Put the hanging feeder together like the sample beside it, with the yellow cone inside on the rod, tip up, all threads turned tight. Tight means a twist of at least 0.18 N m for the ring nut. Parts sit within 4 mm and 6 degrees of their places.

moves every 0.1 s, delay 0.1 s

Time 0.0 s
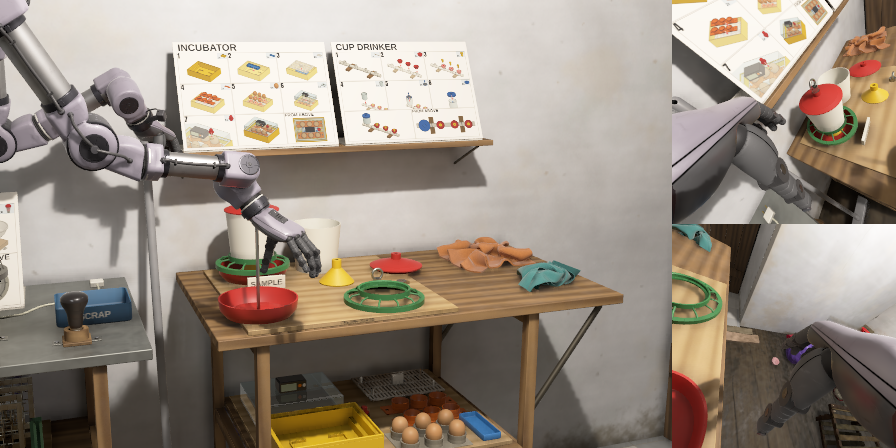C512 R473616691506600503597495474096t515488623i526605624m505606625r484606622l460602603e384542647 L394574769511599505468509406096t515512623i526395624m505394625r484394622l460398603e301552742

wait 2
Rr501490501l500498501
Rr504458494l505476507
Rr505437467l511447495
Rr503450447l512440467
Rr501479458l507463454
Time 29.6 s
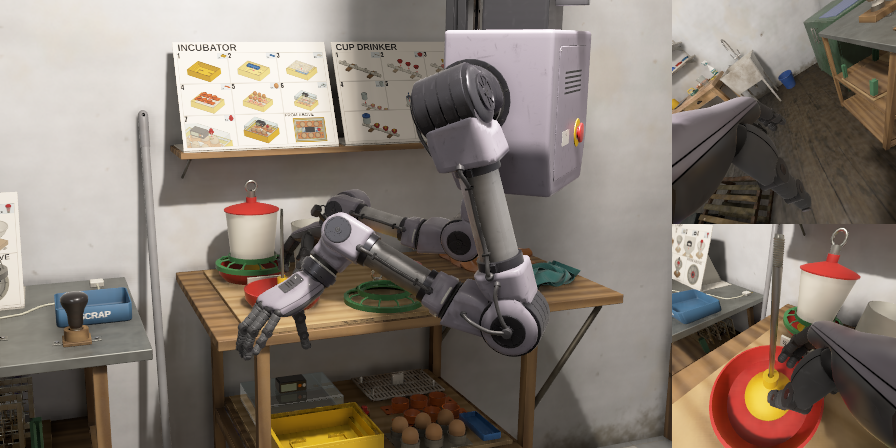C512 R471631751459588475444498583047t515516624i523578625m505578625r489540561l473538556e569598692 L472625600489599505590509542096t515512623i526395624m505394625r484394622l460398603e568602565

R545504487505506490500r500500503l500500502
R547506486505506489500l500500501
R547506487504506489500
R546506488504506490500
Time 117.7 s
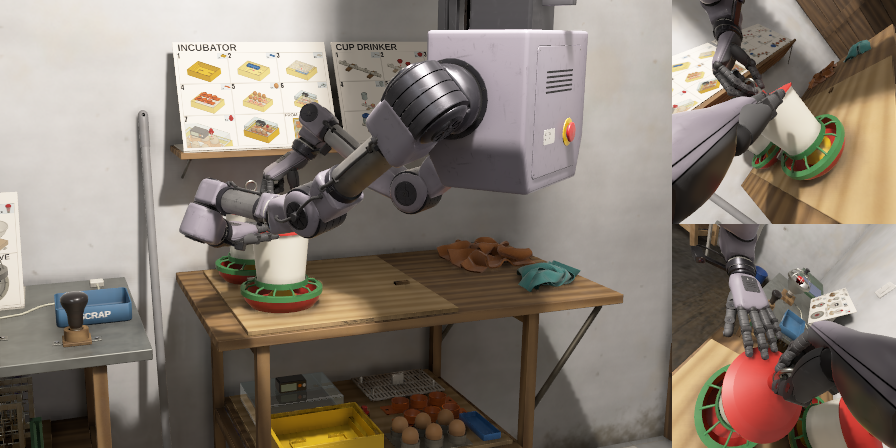C512 R465594748500600500403500477012t515532624i521557625m505561625r488541559l473538554e542576706 L450620719513588545456546423030t555396574i530357596m505346601r480355597l456378585e489571629

R501501499500519500500i499488496l500501498
R501501499500519500500
R501501499500519500500r500501499l500501498
R501501499500519499500 Li498512512
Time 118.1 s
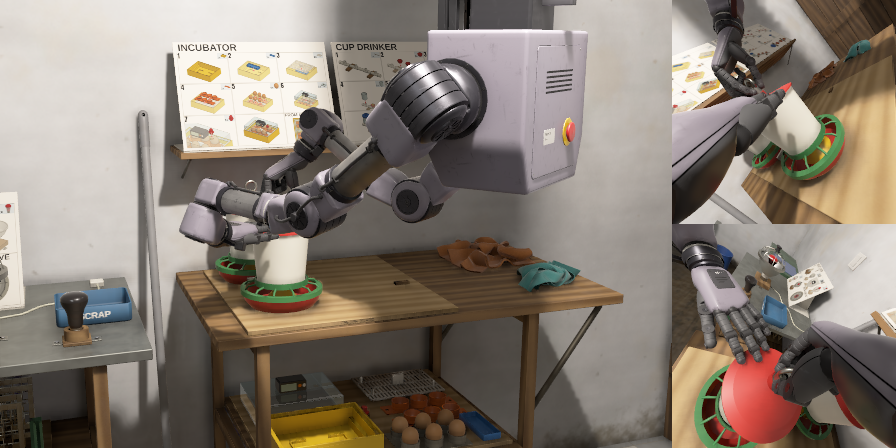C512 R464594748499600500400499510012t515532624i521557625m505561625r488542557l472539552e542581698 L450620719513588545456546423030t555396574i530357596m505345600r480355597l456378585e489571629

R501501499500519499500 Li498512512
R501501499500519500500 Li498512512
R501501499500519500500 Li498511511
R501501499500518499500
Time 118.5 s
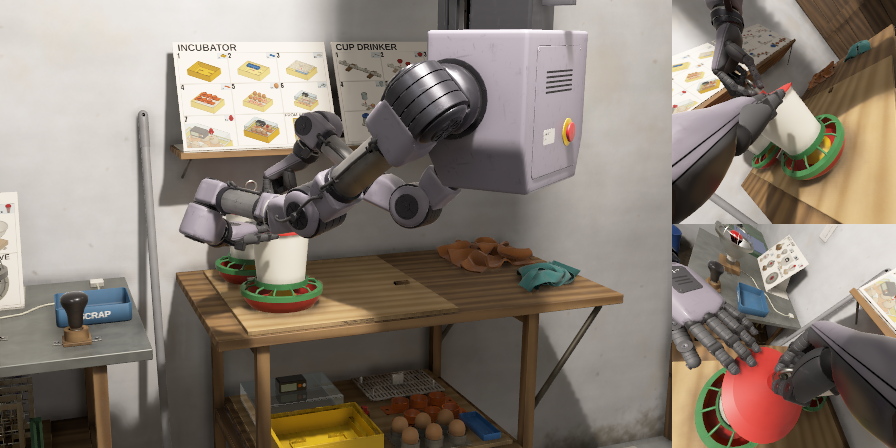C512 R464594748499600500406499534012t515532624i521557625m505561625r488542556l472540551e541582693 L450620719513588545456546423030t555396574i530357597m505346601r480355597l456378585e489571629

R502501499501519499500
R502501499501519500500
R502501499500519500500t503525490i499487494l500501500 Li498511512
R502501499500519499500t503529488i499485493m500485493
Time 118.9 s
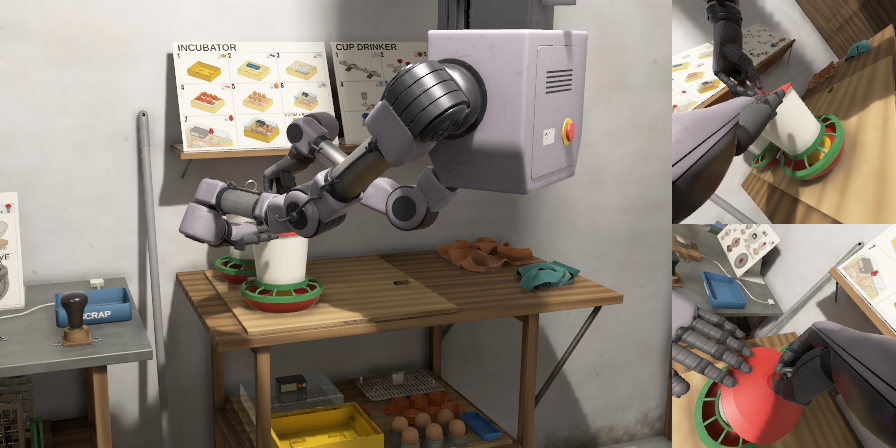C512 R464594748499600500419499559012t515533624i521557625m505562625r488542556l472540551e539582687 L449620719513588545456546423030t555396574i530357597m505345600r480355597l456378585e489571629

R502501499500519499500t504532486i499483493m500483492
R502501499500519500500t504533484i499483492m500482491 Li498513513
R502501499500519500500t504533485 Li498514513
R502501499500518499500 Li498514513
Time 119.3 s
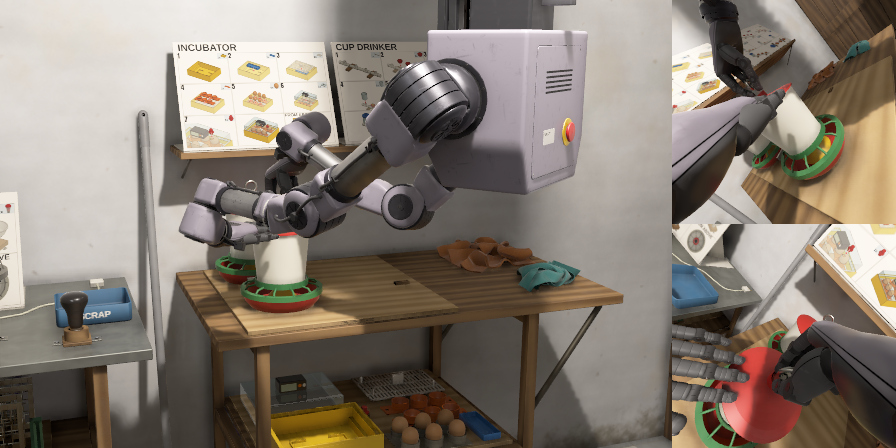C512 R464594749499600500439499579011t515533624i521557625m505562625r488542556l472541551e536581683 L449620719513588545456546423030t555396574i530356597m505346601r480355597l456378585e489571629

R502501499500519499500
R503501499500519499500 Li498512511
R503501499500519499500 Li498510510
R503501499500519499500 Li498511510
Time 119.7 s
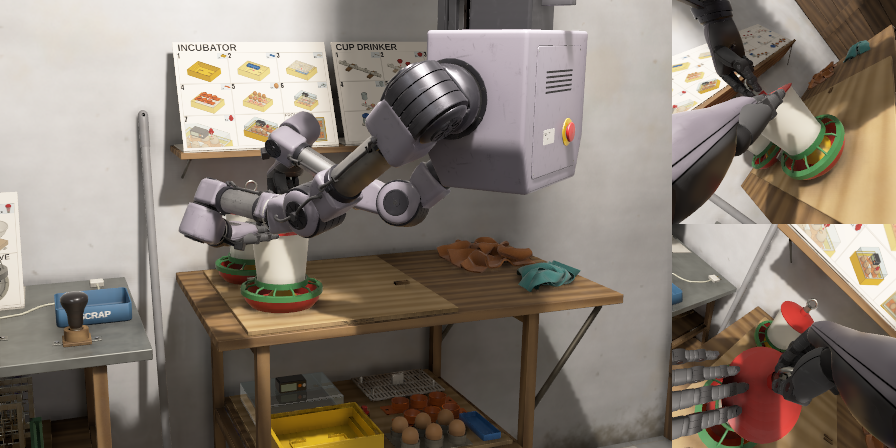C512 R464594749500600501463499593011t515533624i521557625m505562625r488542556l472541551e533579680 L449620719513588545456546423030t555396574i530357597m505346601r480355597l456378585e489571629

R503501499499519500500
R503501499499520500500
R503501499500519499500
R503501499500519499500 Li498511511
